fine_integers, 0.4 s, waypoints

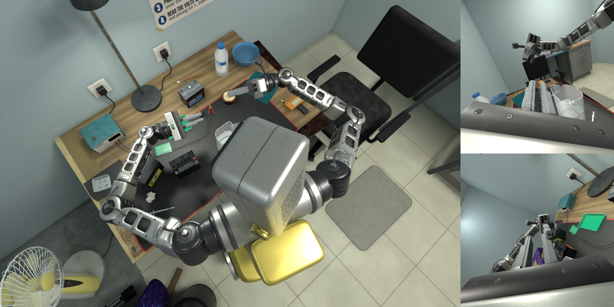R 479 -84 306, 12 99 -7, 60 -13 -79, 20. L 471 55 238, -4 -100 4, -86 2 -52, 9. Base. Camera 26 120 1019, 31 -14 -94, -40 -92 0
47885,-8401,30576,-16163,-4456,-5942,1960,47094,5482,23826,8413,-15683,15916,947,0,0,0

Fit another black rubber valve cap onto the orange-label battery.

48614,-6746,31758,-14031,-3177,-4939,1960,46260,3140,28505,7200,-13162,18447,712,16,0,-6
